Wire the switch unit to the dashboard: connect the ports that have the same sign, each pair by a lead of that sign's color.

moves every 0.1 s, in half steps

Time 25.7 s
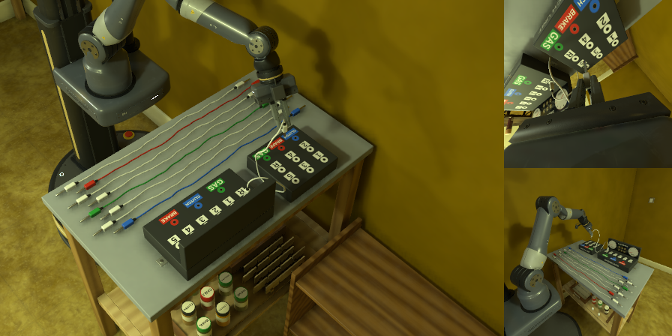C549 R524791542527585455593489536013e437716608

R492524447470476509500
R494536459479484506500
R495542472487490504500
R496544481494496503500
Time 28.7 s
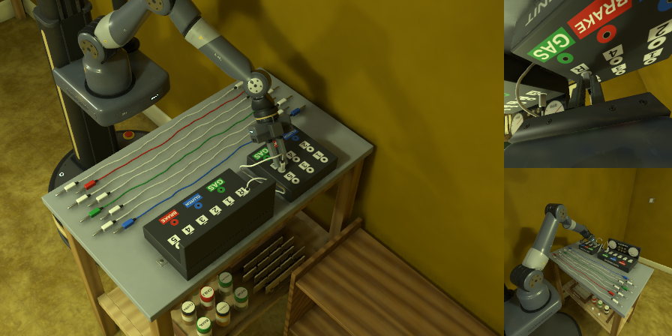C549 R524817533530577444588500547013e445725602

R497534500
R497532500
R499518499
R499504499
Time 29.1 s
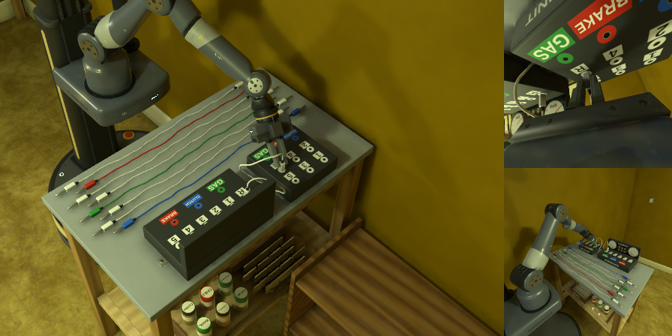C549 R524817533530577444588500547013e445725602

R497498500
R497494500
hold
hold
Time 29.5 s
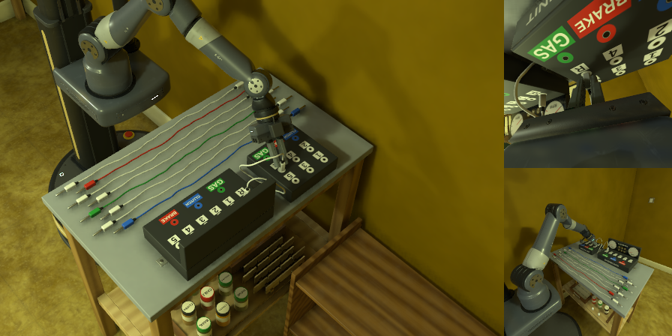C549 R524817533529578445588500547013e445725601

hold
R497498500500500500500
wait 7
R497498500500500500510
hold
hold
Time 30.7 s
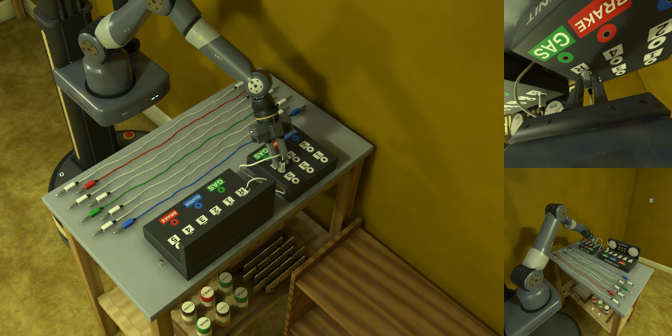C549 R524817533529578445588500548023e445725601

hold
R496492504
R487472518503500500500
R478448532501500501504
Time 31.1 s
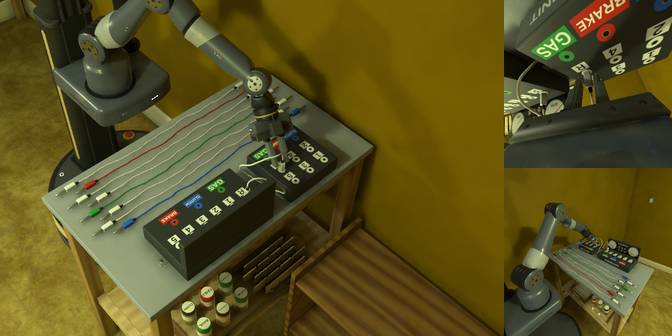C549 R523815534529579446588500548023e443723603

R465438535500498503500
R454440529501494507500
R444448519502488514500
R438460506503484521500
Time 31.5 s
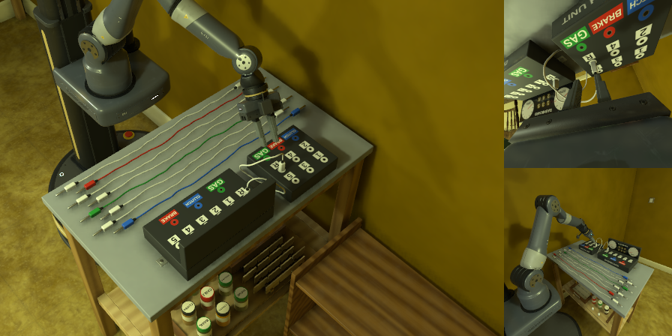C549 R514802540527581448585505552027e434714609

R432472492505476528500
R429484482504470534500
R425492472504468540500
R422496466505466544500
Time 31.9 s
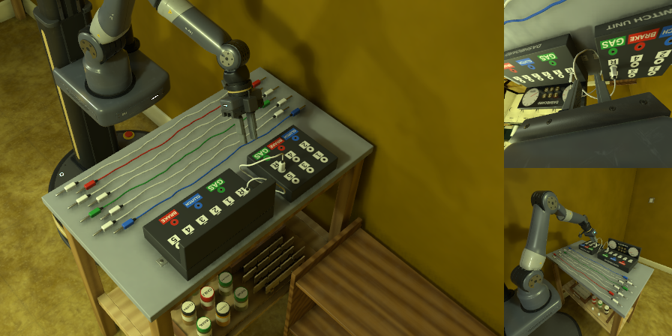C549 R499798537516588455570522568027e427711608

R421500462507464546500
R421502462505462544500
R422502463504464545500
R419500463504464545500
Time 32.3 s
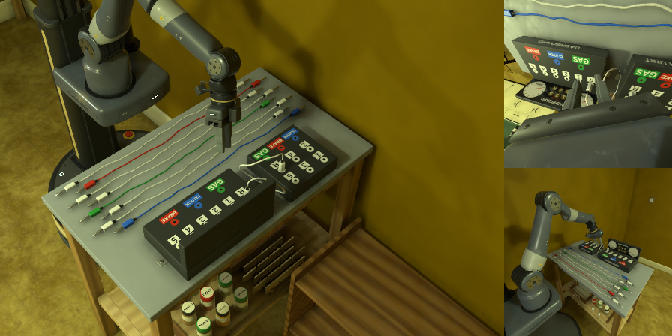C549 R482799529497592461539537584027e425711603

R419500463504464545500
R419500463505464544500
R422502463505464544500
R422502463504464543500
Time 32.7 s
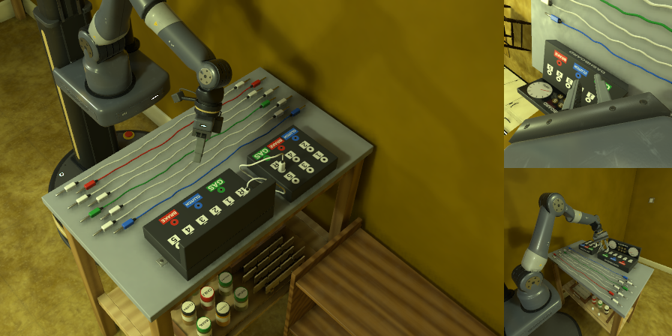C549 R465799521478589461501540592027e424713599

R419500463504464545500
R419500463504464545500
R422502463505464544500
R423504465504464543500
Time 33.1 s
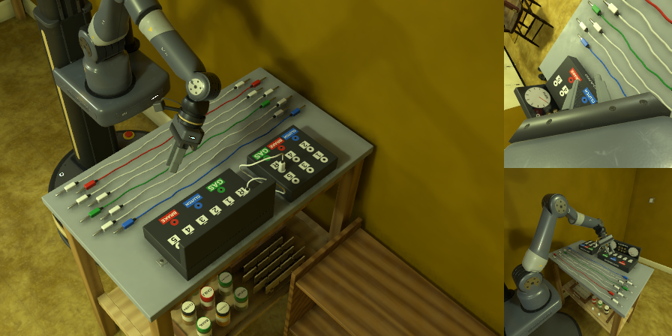C549 R448799512461581456464530588027e422714596

R425512466504464543500
R432522468504468540500
R439534469503470538500
R447544473502472534500
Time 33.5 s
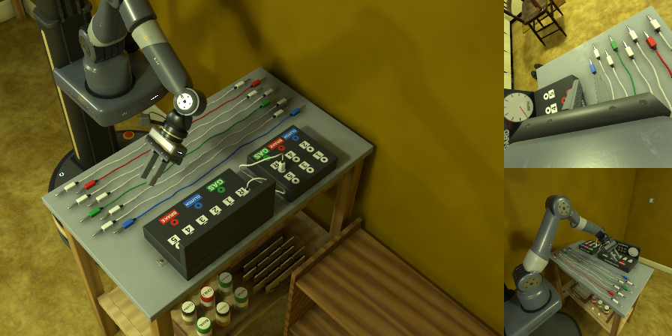C549 R433804505450568447436512576027e421715592

R458560476503478527500
R468568480502486520500
R481556488501492510500
R490536495
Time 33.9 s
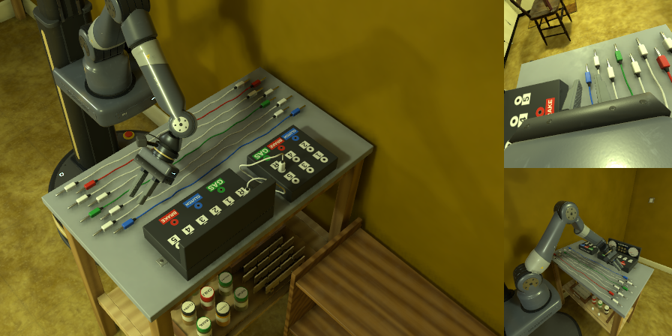C549 R426817501446561442426500568027e424721584

hold
R499504501
hold
hold
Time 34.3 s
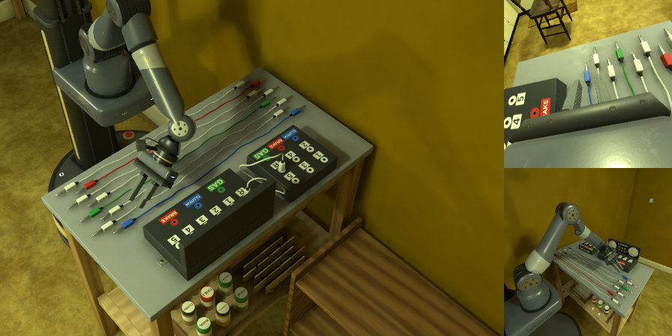C549 R426819500447562442426500568027e424722583

hold
hold
R499498501
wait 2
R492514488
R484530477500498500500
R481536471
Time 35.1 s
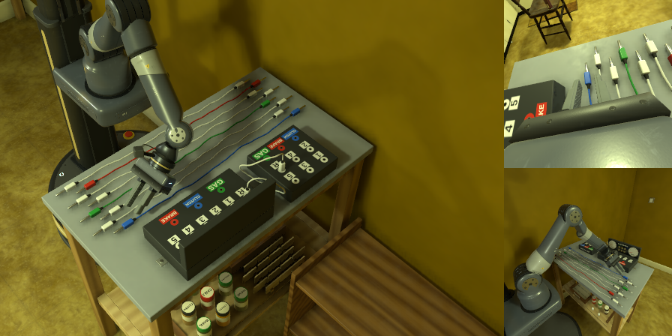C549 R424823498447562442426500567027e424725581

R484534474
R485532481
R488528487
R492520491
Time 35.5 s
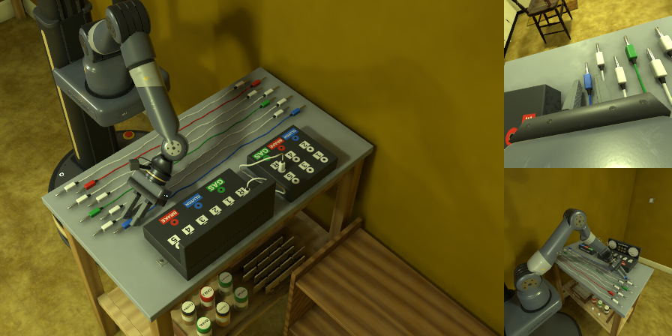C549 R422830493447562442426500567027e424729575

R493514493
R496506498
R497504500500500500473
hold
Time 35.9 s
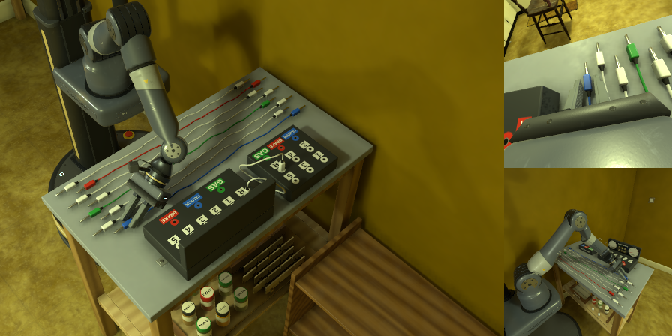C549 R421831493447561442426499567018e424731574

hold
hold
hold
hold
R503470506500500497500
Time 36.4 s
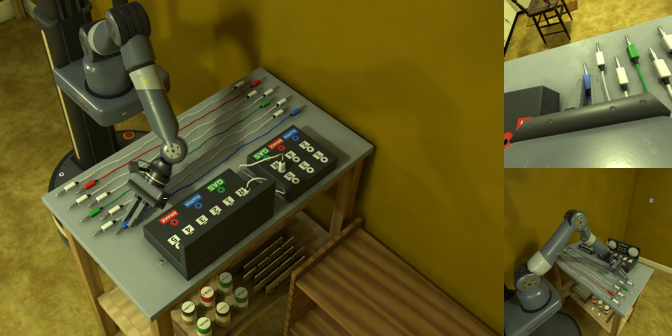C549 R421831493447561442426499567013e424731574

R507438510502504490500
R509418513504516475500
R509420513506526462500
R511426512507530455500
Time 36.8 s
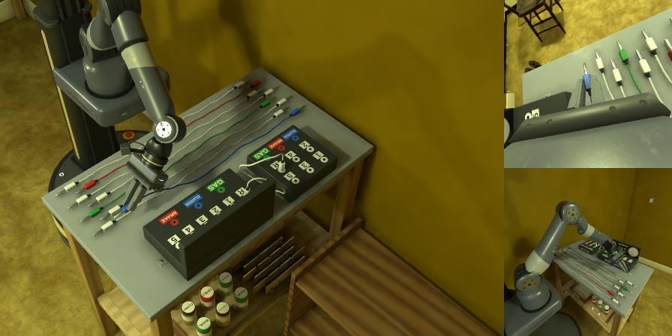C549 R423814495454574450437512577013e419721582

R515434510507530452500
R519440509506530454500
R525442509506530454500
R531446510506530454500
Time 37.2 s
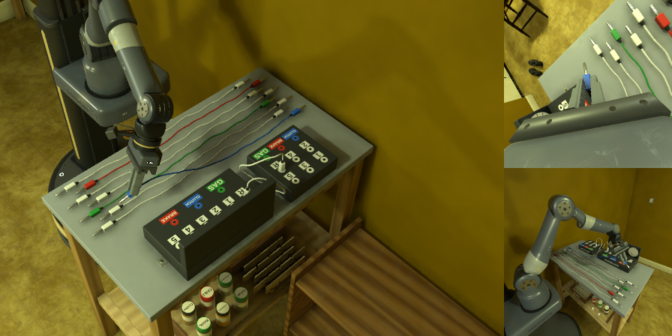C549 R428802497473589463463526589013e412714588

R536450510507528455500
R541458509507528455500
R546466509506526456500
R551474508506526456500
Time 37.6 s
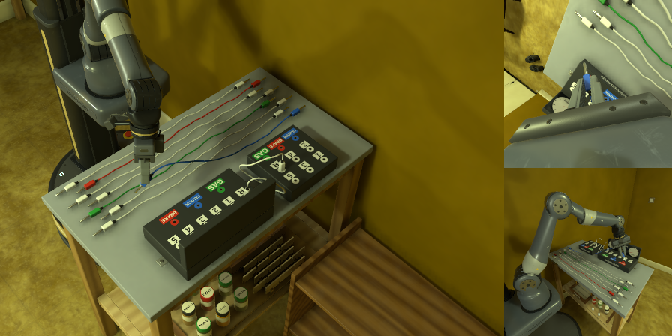C549 R438793499497595470492530595013e408712590

R555482506507528458500
R559490505507528455500
R562496505506528454500
R564500504506530454500
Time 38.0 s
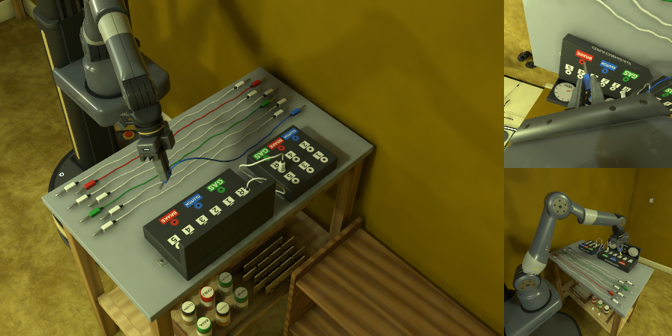C549 R449792499519594473518524595013e407711590

R564502504506530454500
R559510505507528455500
R554518505507526458500
R544532503506522465500
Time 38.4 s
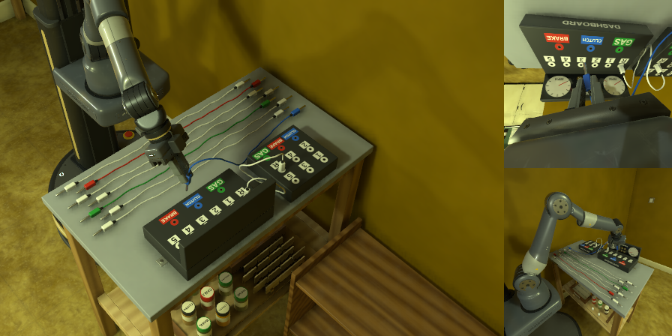C549 R464795500545584470546507589013e407712590

R532542503502518473500
R521548502501510483500
R510548502500504492500
R504544502
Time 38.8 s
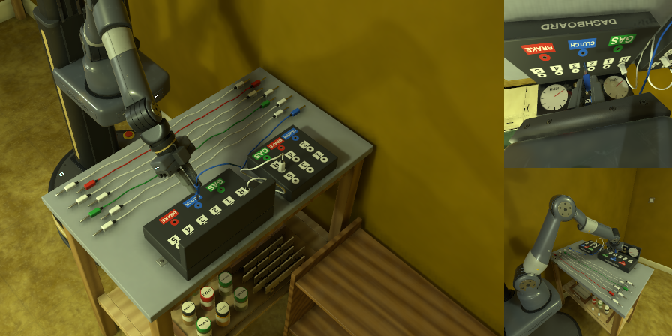C549 R468806500552579468553500585013e409714586

R501530501
R499514501
hold
hold
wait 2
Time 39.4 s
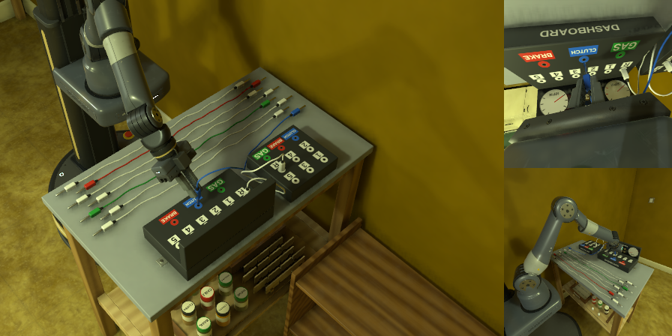C549 R468809500552579468552500585013e410716585

R499500501
R497504503
R497508503
R499510501
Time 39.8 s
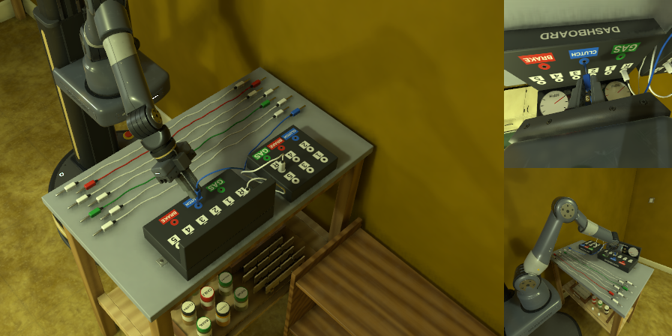C549 R468810501552579468552500585013e410716584

R499514501
R499514501
R499510501
hold
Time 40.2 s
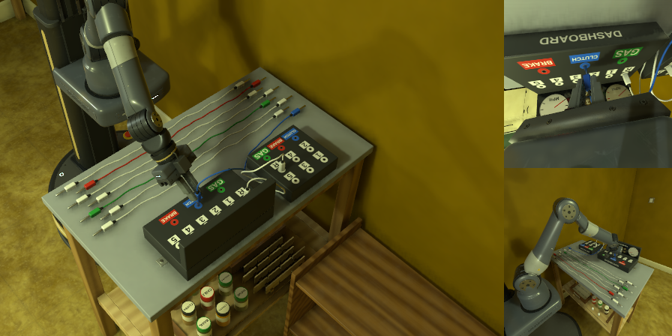C549 R468812501552579468552500585013e410717583

hold
hold
R499508501
R499518501
R499524501
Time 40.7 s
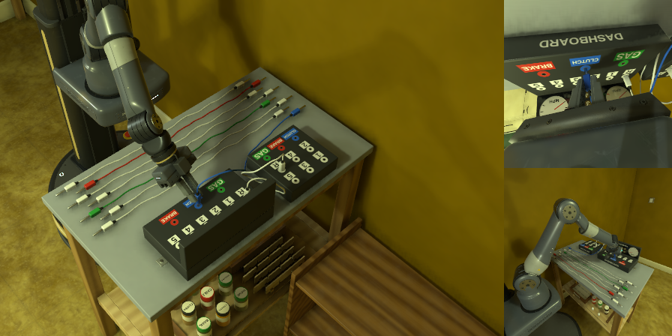C549 R468815501552579468552500585013e411717583

R500526500
R500526500
R500534500
R500538500
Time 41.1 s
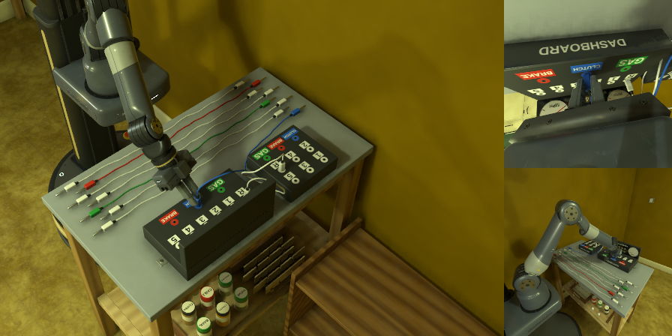C549 R468818501553578467552500585013e411719581

R500536500
R499534501
R499532501
R499518501
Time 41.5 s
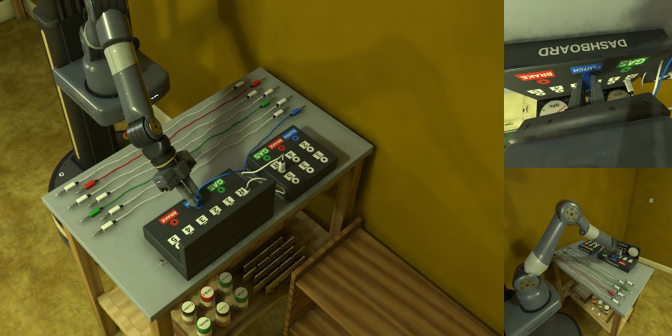C549 R468818501554577467552501585013e411719581

R499504501
R499498501
R499494501
hold
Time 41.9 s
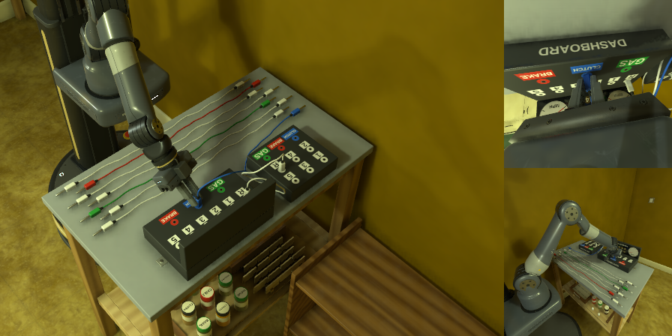C549 R468818501552579468552500585013e411719581

hold
hold
R499498501500500500500
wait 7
R499498501500500500510
hold
hold
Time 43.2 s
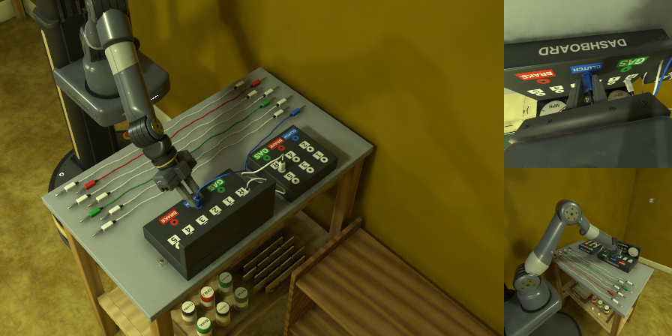C549 R468818501553579467552500585023e411719581

hold
R496494504
R483470514
R469446526501502501504
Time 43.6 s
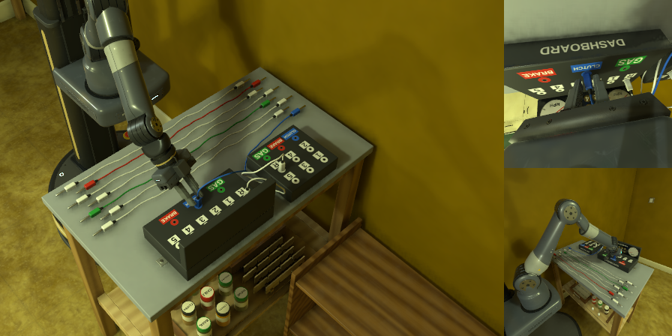C549 R467815502552579468552500585023e410717583

R467434538503502500500
R476438547506504500500
R491448555513510502500
R512462560520516501500
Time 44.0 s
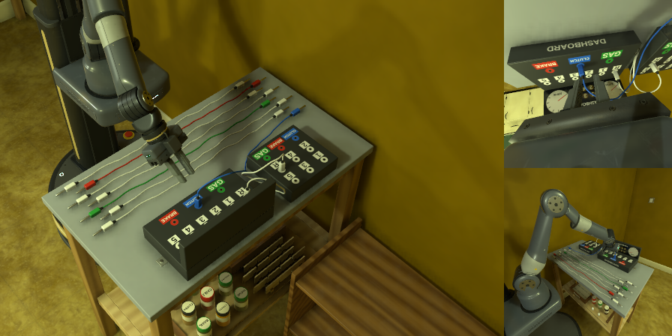C549 R462803511551581469556497583027e405709595

R530476565528522501500
R544486568537528501500
R557494573542534502500
R561500574545536502500
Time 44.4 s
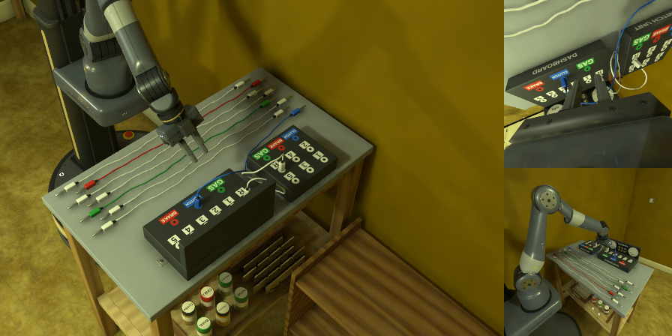C549 R471799526544587480572478566027e408706601

R564502575547536503500
R564500575547536503500
R565500576548538502500
R564500575548538502500
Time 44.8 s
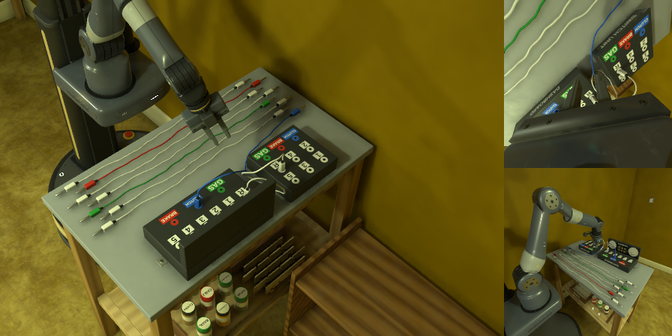C549 R483799540540592497585464539027e415708602

R564502575548538502500
R562500573545536502500
R564500575545538502500
R564500575545538502500
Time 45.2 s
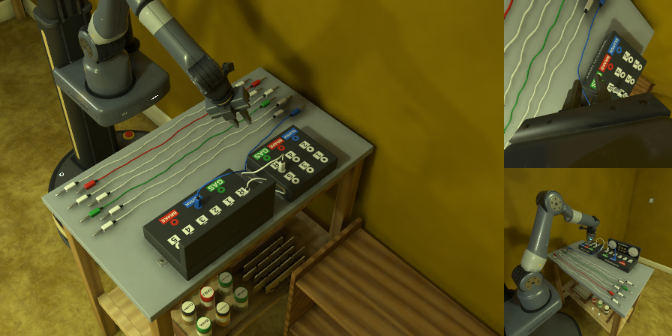C549 R499800558540589520591460494027e422711601

R562500573547536500500
R562500573547536500500
R562502573545538502500
R561502572545536502500
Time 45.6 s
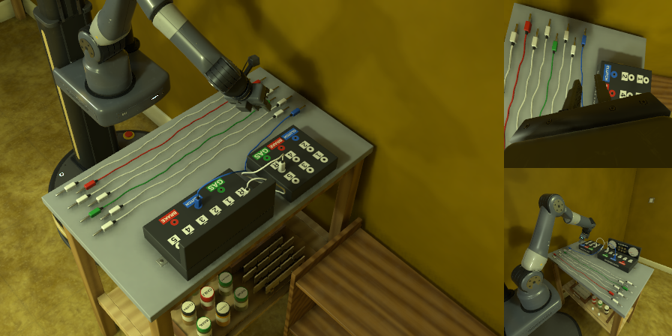C549 R513800574547580537585470457027e428714601

R561510572545536502500
R557520567542536502500
R547536557540532501500
R541548547534526501500
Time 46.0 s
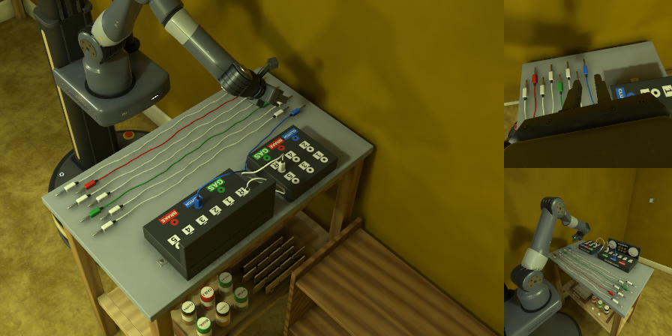C549 R526805588557568547570490429027e435718602

R531560534523518501500
R523566528516512499500
R512556516507508499500
R505536506
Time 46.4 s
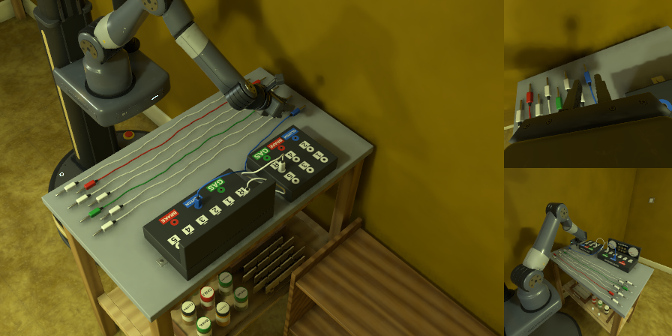C549 R532819594562562549562500422027e443725600

R500514503500500500500
R499502501
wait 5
R496498498
hold
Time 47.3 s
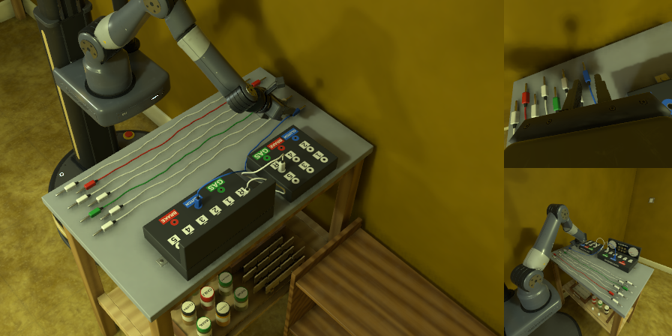C549 R532821595561562549562500422027e444726599

hold
R500500503
R509510513
R518522522
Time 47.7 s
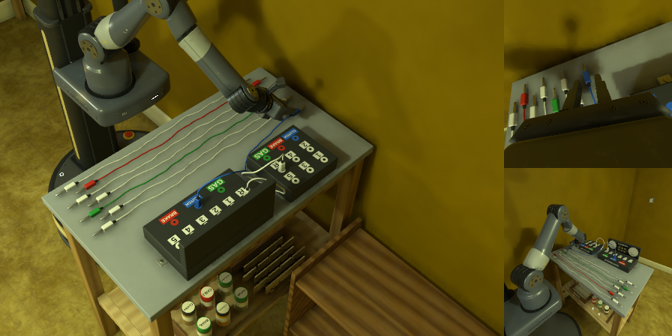C549 R533822596562562549562500422027e445726599

R520530525
R518530522
R514528517
R511526512
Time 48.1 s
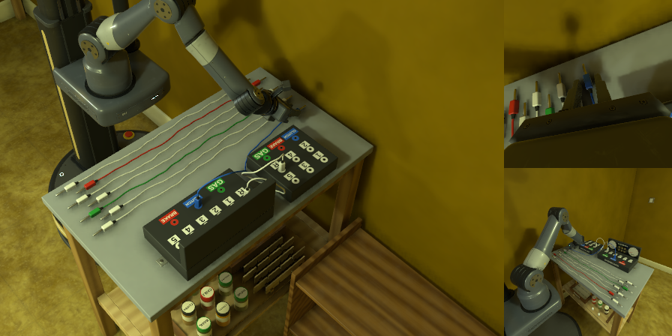C549 R537829601561562549562500422027e450731600

R507520507
R504514504
hold
R499500501
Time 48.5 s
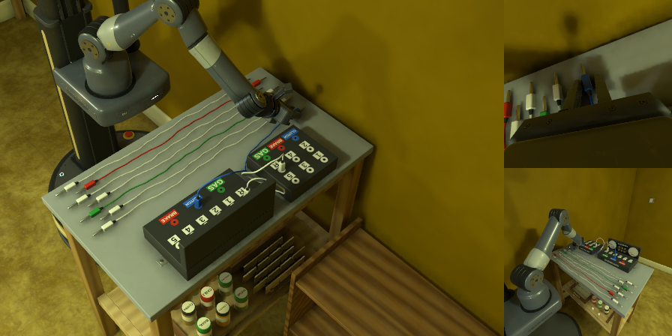C549 R538832601561562549562500422027e452733600

R499500501500500500473
hold
hold
hold
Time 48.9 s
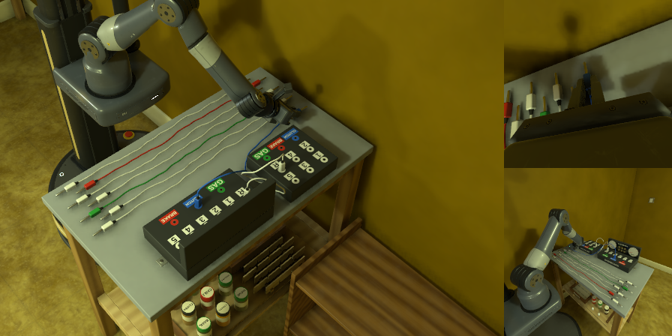C549 R538832601561562549562500422013e452733600

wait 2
R494468497497498500500
R489436494492494500500
R486420494477484505500
R486426494463476507500
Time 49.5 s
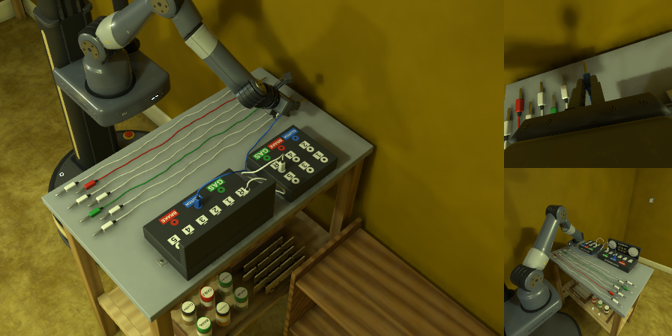C549 R537822600558566547567495426013e447726603

R489432491456472508500
R489440488454470510500
R491444487454470510500
R491444484454470510500
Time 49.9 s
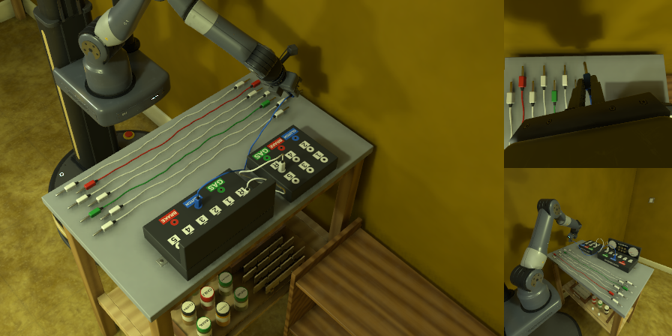C549 R535808598544584533582478447013e442719610

R491446481454472510500
R491448476454472510500
R493452469454470510500
R494460464456472508500
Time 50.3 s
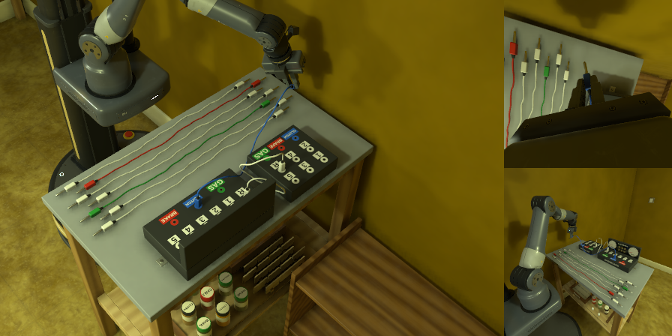C549 R534797593532594511593471475013e440716615

R494466459457472507500
R496472455457472507500
R499482449456472508500
R501492445454472510500
